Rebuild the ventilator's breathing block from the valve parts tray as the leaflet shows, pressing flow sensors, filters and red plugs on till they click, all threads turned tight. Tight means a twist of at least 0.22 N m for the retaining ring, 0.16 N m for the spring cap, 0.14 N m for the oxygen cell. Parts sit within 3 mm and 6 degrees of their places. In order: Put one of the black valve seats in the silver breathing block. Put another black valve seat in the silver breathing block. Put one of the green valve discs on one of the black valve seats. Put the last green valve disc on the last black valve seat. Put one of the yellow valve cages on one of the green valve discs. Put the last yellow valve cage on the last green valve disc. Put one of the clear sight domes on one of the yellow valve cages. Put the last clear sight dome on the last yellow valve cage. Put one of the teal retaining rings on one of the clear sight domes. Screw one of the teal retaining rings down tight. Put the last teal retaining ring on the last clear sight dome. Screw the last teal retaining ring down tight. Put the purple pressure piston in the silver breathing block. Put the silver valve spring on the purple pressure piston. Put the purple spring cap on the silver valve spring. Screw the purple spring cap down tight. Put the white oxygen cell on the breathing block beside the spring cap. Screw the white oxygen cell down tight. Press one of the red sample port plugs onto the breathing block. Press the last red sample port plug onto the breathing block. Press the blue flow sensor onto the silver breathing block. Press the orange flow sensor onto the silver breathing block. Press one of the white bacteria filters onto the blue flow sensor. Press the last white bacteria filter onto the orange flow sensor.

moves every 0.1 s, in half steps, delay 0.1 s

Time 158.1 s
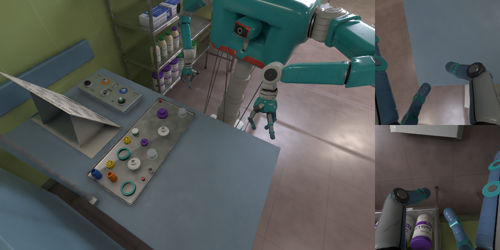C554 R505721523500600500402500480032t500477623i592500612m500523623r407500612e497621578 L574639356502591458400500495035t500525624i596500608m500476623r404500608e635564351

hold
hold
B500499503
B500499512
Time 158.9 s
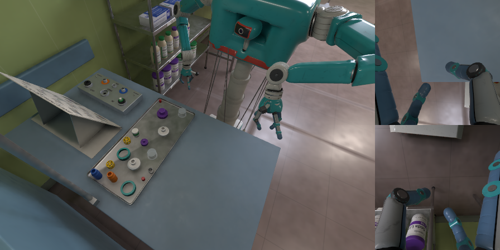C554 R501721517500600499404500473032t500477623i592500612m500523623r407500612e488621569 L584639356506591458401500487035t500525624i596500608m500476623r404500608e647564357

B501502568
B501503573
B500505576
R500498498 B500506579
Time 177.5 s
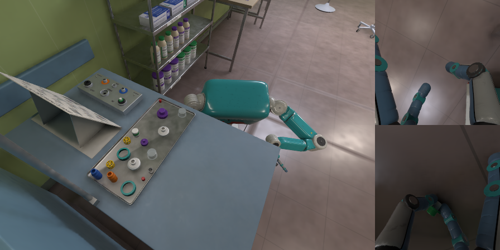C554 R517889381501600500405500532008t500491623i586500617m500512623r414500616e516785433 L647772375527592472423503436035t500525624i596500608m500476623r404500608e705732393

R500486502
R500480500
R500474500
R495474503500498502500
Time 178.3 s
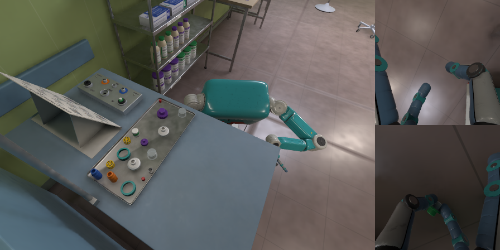C554 R513880382500600500405500530008t500491623i586500617m500512623r415500616e515787444 L647772375527592472423503436035t500525624i596500608m500476623r404500608e705732393

R448444524500490500500
R446444532500490500500
R447446538500490500500
R450448545500490500500
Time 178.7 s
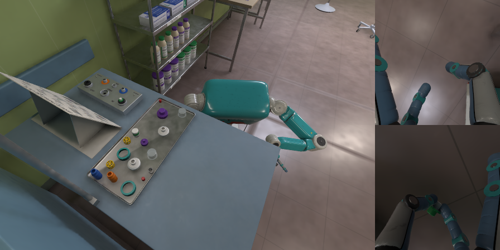C554 R502869388500600500403500523008t500491623i586500617m500512623r415500616e509788456 L647772375527592472423503436035t500525624i596500608m500476623r404500608e705732393

R453454550500490500500t500505497i499500500m500493497r500500501
R455460558500490500500i498500501r501500501
R462466566500490500500i497500502r503500502
R471472572500490500500t500503498i499500501m500495498r502500501e479482573
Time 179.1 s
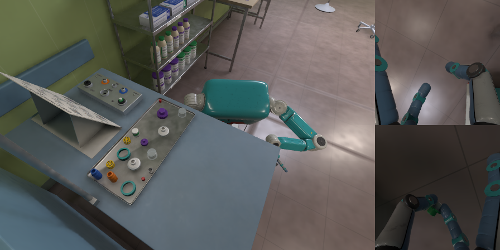C554 R492859400500600500401500516008t500491623i584500617m500512623r415500617e505786470 L647772375527592472423503436035t500525624i596500608m500476623r404500608e705732393

R478476577500490500500i501500500r499500500e482478576
R486480579500490500500i502500499e493474576
R490482580500490502500e497470573
R495484583500492500500i502500498r499500499
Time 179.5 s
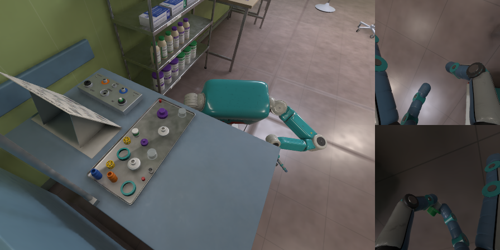C554 R488855416500600500400500508008t500490623i585500617m500512623r414500617e502780486 L647772375527592472423503436035t500525624i596500608m500476623r404500608e705731394

R498486581500492500500r498500498
R502488580500490500500
R503488582500490500500r500500499
R505488583500490500500
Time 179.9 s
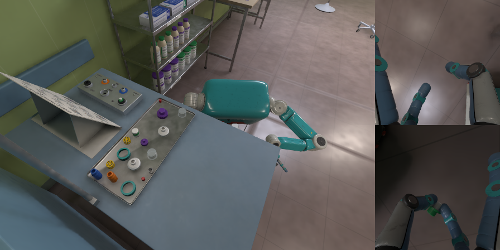C554 R488852434500600500400500501008t500490623i587500616m500512623r413500615e504771502 L647772375527592472423503436035t500525624i596500608m500476623r404500608e705731394

R507488583500490500500
R508490581500490500500
R508490579500492500500e507446555
R510492571500492500500e505450546
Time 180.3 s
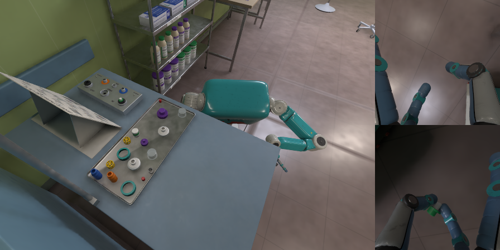C554 R489850452500600500400500494008t500490623i587500615m500512623r414500616e506760515 L647772375527592472423503436035t500525624i596500608m500476623r404500608e705732394

R508492561500492500500
R505494544
R503496525500498500500
R501498513
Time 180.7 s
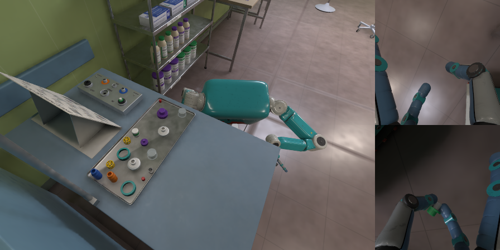C554 R491849463500600500401500489008t500490623i587500615m500512623r414500616e507753520 L647772375527592472423503436035t500525624i596500608m500476623r404500608e705732394

hold
hold
hold
R500496498 L500496500
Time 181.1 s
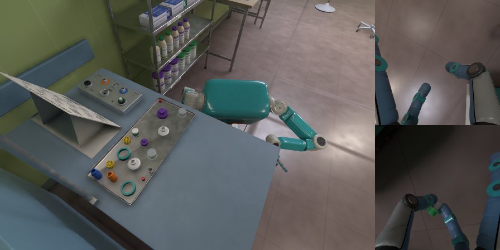C554 R491849464500600500401500489008t500490623i587500615m500512623r414500616e507753521 L647772375527592472423503436035t500525624i596500608m500476623r404500608e705732394

R500492498 L500490500
R498486498498500500500e506492501 L500482500e499488504
R498478498e510486502 L500476500498500500500e500478508
R500472498e510482502 L500470500e500470510
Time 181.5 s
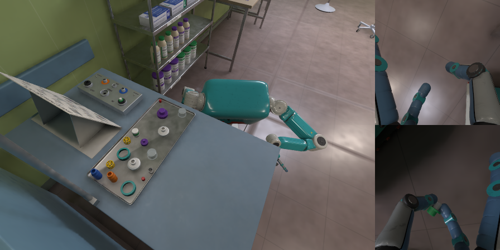C554 R491847464500600499401500489008t500490623i587500615m500512623r414500616e508751521 L648770374527592472423503436035t500525624i596500608m500476623r404500608e705729394

R500468500e507478504 L500466502e500466510
R500460500e507472506 L500458502e500458512
R500454500e509468506 L500454502e500452512
R500448500e509464508 L500448500e500450512
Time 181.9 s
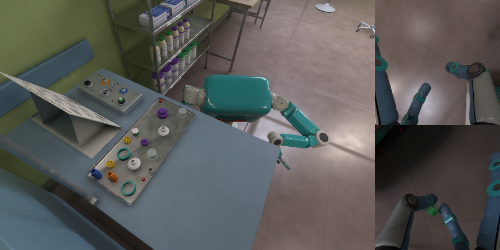C554 R491839463500600499401500489008t500490623i587500615m500512623r414500616e510745522 L648762374527592471423503436035t500525624i596500608m500476623r404500608e705720396

R500444500500500502500e508462510 L500444500e500448510
R500448500e507464507 L500446502e500448510
R500452500e507466506 L500450502e500450510
R500456500e505468503 L500456500e500454512
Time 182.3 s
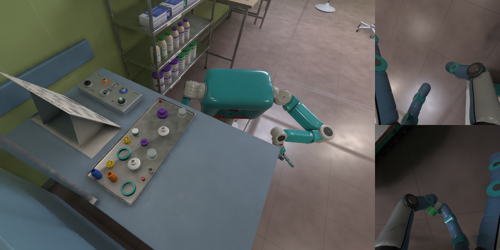C554 R491828463499600499401499489008t500490623i587500615m500512623r414500616e511738523 L647750375527592471423503436035t500525624i596500608m500476623r404500608e705708399

R500456500e505468503 L500458500e501452513
R500456500e504466503 L500456500e501452513
R500452502e505464505 L500452500e500450510
R500454502e505466505 L500454502e500452510
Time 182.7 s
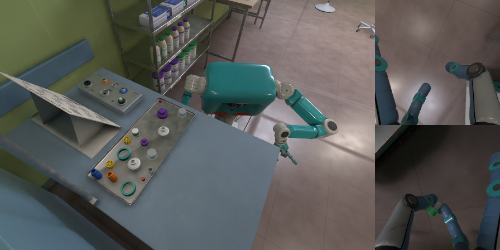C554 R491819463499600499401499489008t500490623i587500615m500512623r414500616e512730524 L648741374527592471423503436035t500525624i596500608m500476623r404500608e705698401

R500456500e504466503 L500456502e500456510
R500454500e504466503 L500454500e500454510
R500456502e504466503 L500454500e500452510
R500458500e504466503 L500458502e500454510
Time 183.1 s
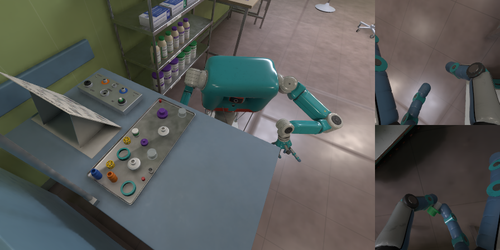C554 R491809463499600499401499489008t500490623i587500615m500512623r414500616e513723525 L647731374527592471423503436035t500525624i596500608m500476623r404500608e704687403

R500456500e504466503 L500456500e500454510
R500456502e505466503 L500456500e500454510
R500458502e504464503 L500458502e500456510
R502454502e504464503 L500454502e500454510
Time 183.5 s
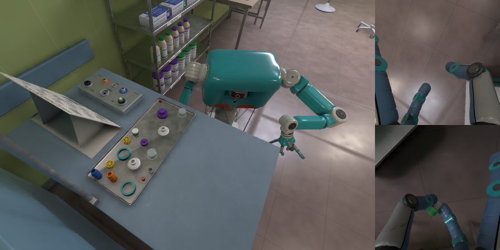C554 R491800463499600499401499489008t500490623i587500615m500512623r414500616e514715525 L647723374527592471423503436035t500525624i596500608m500476623r404500608e704677405

R500454500e504464503 L500454500e500454508
R500454500e504464501 L500454500e500454508
R500454500e506462501 L500454500e500452508
R500452502e506462501 L500452502e500452508
